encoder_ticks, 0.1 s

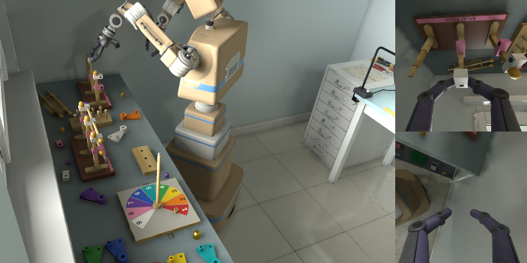R joints 133 6 -113 112 -65 9 -142, 420 -100 181, 37 -1 -93, 85 -40 34, 35, tips 0 -27 146, 0 25 146. L joints 127 -4 -132 65 -78 16 110, 564 235 223, 38 41 -83, -75 66 -2, 17, tips 0 17 144, 0 -16 145. Torso joints 378. Base. Camera -584 1604 1051, 29 -76 -58, -90 -42 9
3564,2115,765,3317,1311,2150,427,35,0,-27,146,0,25,146,3496,1997,552,2791,1160,2229,3299,17,0,17,144,0,-16,145,378,0,0,2048

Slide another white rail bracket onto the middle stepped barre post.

3563,2115,765,3317,1311,2150,427,35,0,-27,146,0,26,146,3484,2005,560,2814,1166,2205,3324,2,0,-11,129,0,28,115,378,0,0,2048
